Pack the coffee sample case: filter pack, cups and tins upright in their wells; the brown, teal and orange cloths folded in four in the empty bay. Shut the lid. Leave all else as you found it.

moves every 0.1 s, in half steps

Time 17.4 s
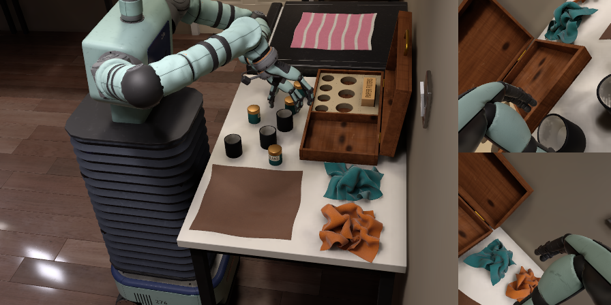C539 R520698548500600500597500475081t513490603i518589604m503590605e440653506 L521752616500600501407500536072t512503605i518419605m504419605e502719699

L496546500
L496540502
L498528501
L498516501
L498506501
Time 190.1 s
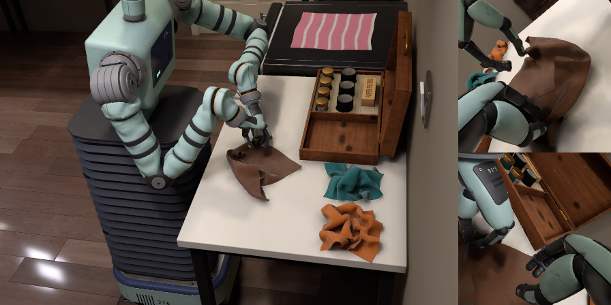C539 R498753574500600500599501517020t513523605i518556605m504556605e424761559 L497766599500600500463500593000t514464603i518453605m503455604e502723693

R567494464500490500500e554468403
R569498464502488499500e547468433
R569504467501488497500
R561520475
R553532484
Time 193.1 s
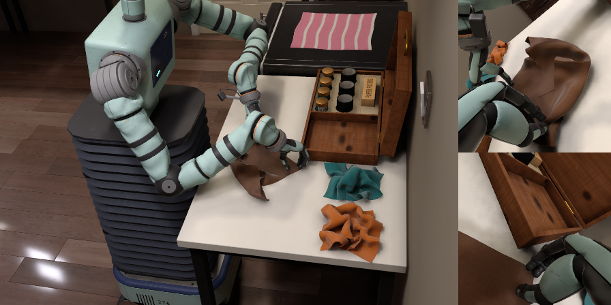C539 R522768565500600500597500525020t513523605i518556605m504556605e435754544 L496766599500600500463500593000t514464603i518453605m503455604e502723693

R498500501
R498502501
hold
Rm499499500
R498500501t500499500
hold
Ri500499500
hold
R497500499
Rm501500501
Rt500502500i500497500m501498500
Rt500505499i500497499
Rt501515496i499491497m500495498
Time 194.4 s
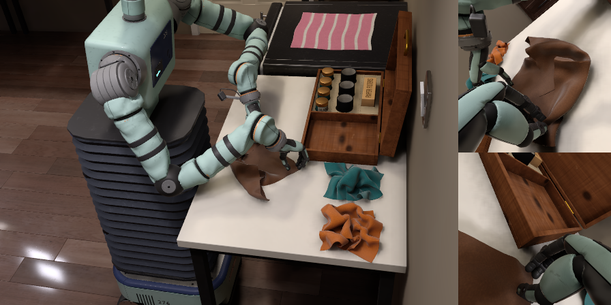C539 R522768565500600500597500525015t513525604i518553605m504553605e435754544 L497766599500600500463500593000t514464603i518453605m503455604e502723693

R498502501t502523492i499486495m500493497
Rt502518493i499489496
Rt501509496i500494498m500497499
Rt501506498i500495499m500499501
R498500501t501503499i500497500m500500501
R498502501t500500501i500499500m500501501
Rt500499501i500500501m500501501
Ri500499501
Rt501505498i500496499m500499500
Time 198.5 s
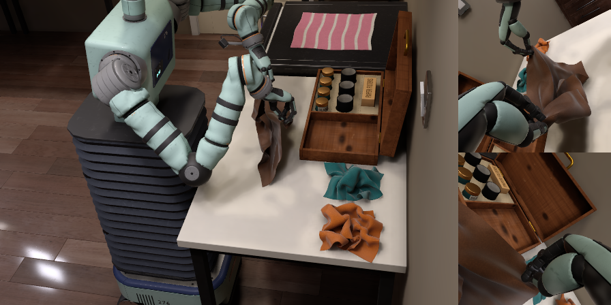C539 R515725567500600500599500512000t511544600i518536601m503548606e455736533 L505724613500600500444500583000t514464603i518453605m503455604e510691704

R485446510500510500500e524420434 L524448521500486500500
R484446513502512499500e523412439 L526448520500486500500
R482446514503512501500e519406445 L524448521502486499500
R482448514501512502500e516404456 L525448523502486499500
R481446512501512502500e514410470 L527448522500486500500
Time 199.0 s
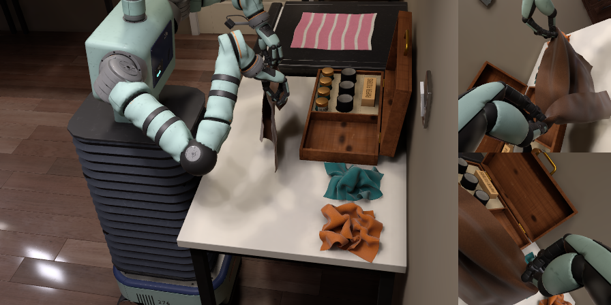C539 R511711570500600499600500500000t511545600i518536601m503548606e461711517 L513710619500600500433500574000t514464603i518453605m503455604e509680709

R482448514503510501500e512420480 L524450521500486500500
R484452513502510499500e512428487 L523452519500486500500
R487460509500508500500e510444493 L519460515500490500500
R491472505501506502500e506464499 L512472510502494499500
R495484503 L505484506501496497500
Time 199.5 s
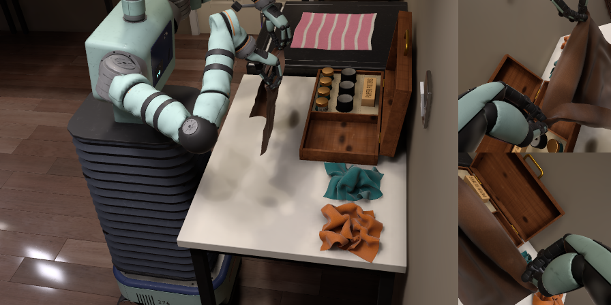C539 R508700573500600500600500491000t511545599i518536601m503548606e463692513 L519699623500600500426500567000t513464603i518453605m503455604e507672711

hold
hold
hold
hold
R497496499
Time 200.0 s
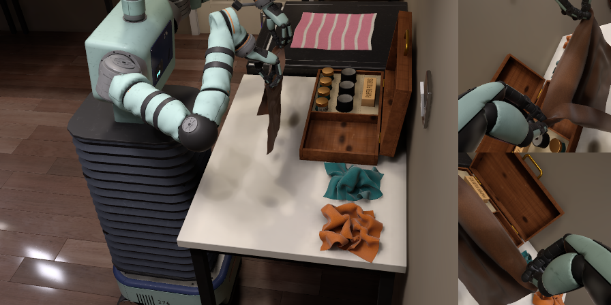C539 R508700573499600500600501491000t511545599i518536601m503548606e463692513 L519699623501600500425500566000t513464603i518453605m503455604e507672712

hold
hold
hold
hold
hold
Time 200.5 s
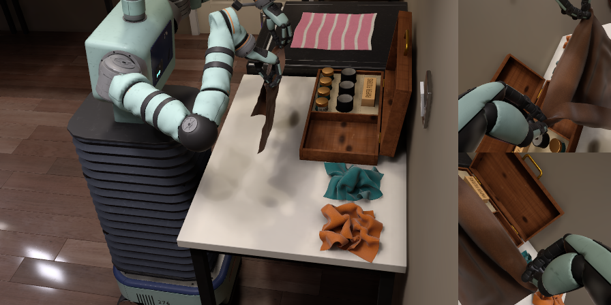C539 R508700573499600500600501491000t511545599i518536601m503548606e463692513 L519699623501600500425500566000t513464603i518453605m503455604e507672712

hold
hold
hold
hold
hold
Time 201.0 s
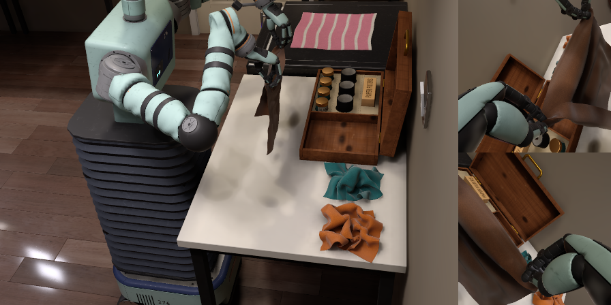C539 R508700573499600500600501491000t511545599i518536601m503548606e463692513 L519699623501600500425500566000t513464603i518453605m503455604e507672712

hold
hold
hold
hold
hold
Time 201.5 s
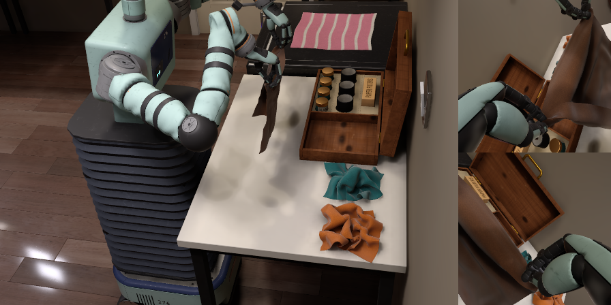C539 R508700573499600500600501491000t511545599i518536601m503548606e463692513 L519699623501600500425500566000t513464603i518453605m503455604e507672712

hold
hold
hold
hold
hold
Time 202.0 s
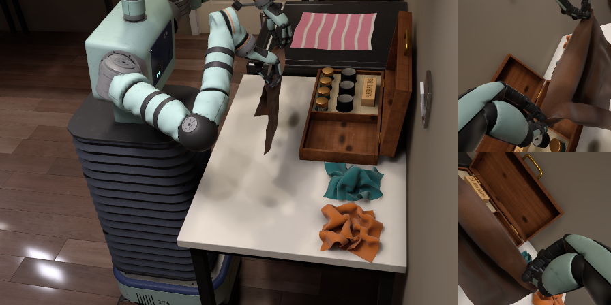C539 R508700573499600500600501491000t511545599i518536601m503548606e463692513 L519699623501600500425500566000t513464603i518453605m503455604e507672712

hold
hold
hold
hold
hold
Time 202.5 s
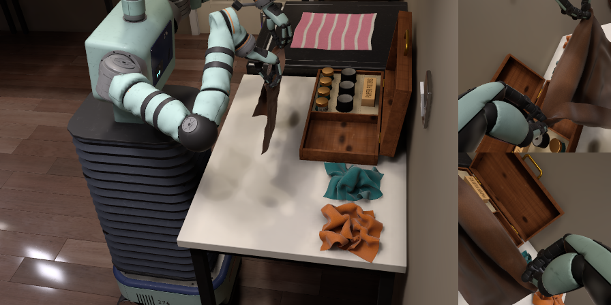C539 R508700573499600500600501491000t511545599i518536601m503548606e463692513 L519699623501600500425500566000t513464603i518453605m503455604e507672712

hold
hold
hold
hold
hold
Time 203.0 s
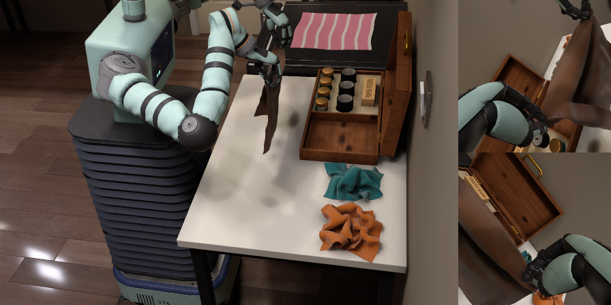C539 R508700573499600500600501491000t511545599i518536601m503548606e463692513 L519699623501600500425500566000t513464603i518453605m503455604e507672712

hold
hold
hold
hold
hold
hold
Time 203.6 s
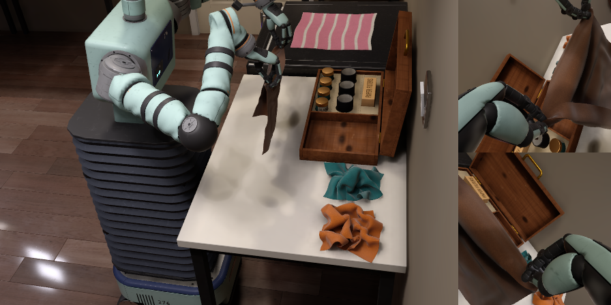C539 R508700573499600500600501491000t511545599i518536601m503548606e463692513 L519699623501600500425500566000t513464603i518453605m503455604e507672712

R498498501500502500500 L498498501500494500500
Re499492498 L499498503500488500500
R499496503499502498500 L499496503500482500500
R499496503499504498500e499488498 L500496504500476500500
R499496503500504500500e499488498 L500496504500472500500
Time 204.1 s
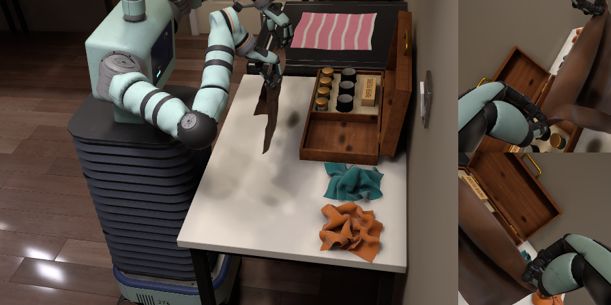C539 R508700573500600500599500489000t511545599i518536601m503548606e463689513 L520699624500600500417500556000t513464603i518453605m503455604e506669710

R499496503500504500500 L500496504500470500500
R501498502500504500500 L500498504500470500500
R501496502500504500500 L500498504500470500500
R499496503500504500500 L500496504502470499500
R499496503500504500500 L500496504502470499500
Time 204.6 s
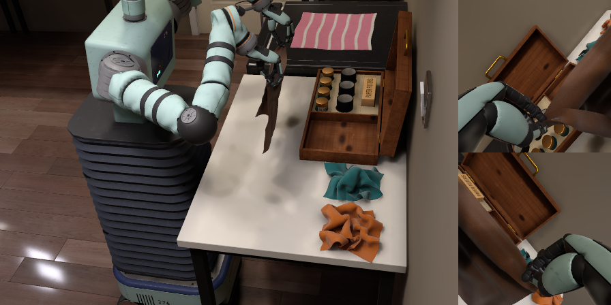C539 R509700574500600500599500486000t511545599i518536601m503549606e464686513 L520699625500600500405500532000t513464603i518453605m503455604e506661706

L500496504500472500500e502484481
R498498501500504500500 L501496506500472500500
R499498503 L501498506502470499500
R499496503500504500500 L501498506501470497500
R499496503500504500500 L500496504499470498500
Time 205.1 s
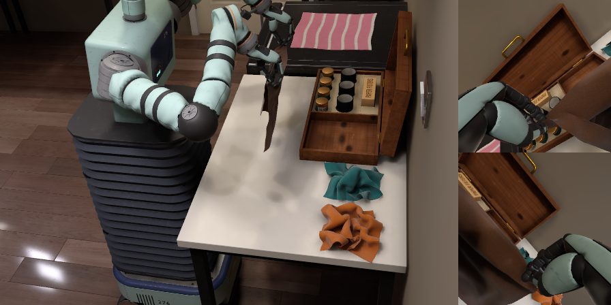C539 R509700574499600500598501482000t511545599i518536601m503549606e464684514 L521699626500600500400500501000t513464603i518453605m503455604e506654701

R499498503500504500500 L500496504500470500500
R501498502499504498500 L501496506502470499500
R501496502499504498500 L501496506500472500500
R499496503500504500500 L501496506500472500500m501509496
R499496503500504500500 L500496504500470500500
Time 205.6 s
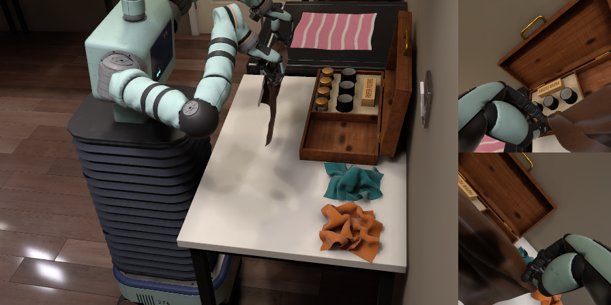C539 R510700575500600500598500478000t511545599i518536601m503549607e465683514 L522699627500600500404500473000t513464603i518453605m502455604e504646695

R499496503500504500500 L500496504500470500500t504475487
R499498503500504500500 L498498505502472499500
R501498502500504500500 L500498504502472499500e486470473
L501496506500470500500t504474486i498521490e479462472
R499496503500504500500 L501496506500470500500e479464472
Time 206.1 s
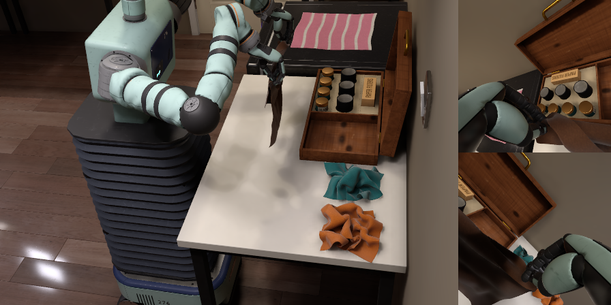C539 R511700575499600500597501475000t511545599i518536601m503549607e466681515 L523699628500600500414500449000t512464603i518453605m502455604e499638688

L500496504500474500500e479468472
R499496503499502498500 L500496504502482499500
L500496504502486499500m502509496e487482484
R498496501500502500500
Lm502509495
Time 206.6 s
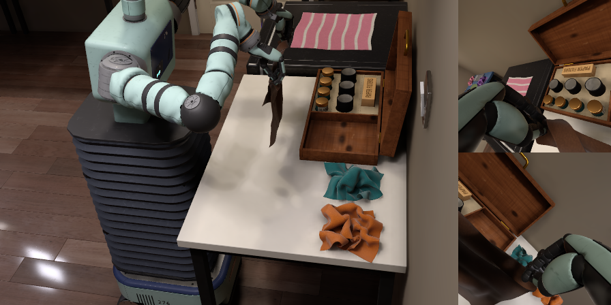C539 R511700576500600500596500473000t511545599i518536601m503549607e466680516 L523699629500600500425500433000t512464603i517454606m502456605e495631683

Li498521489
hold
Lt505473485
hold
Li497520490
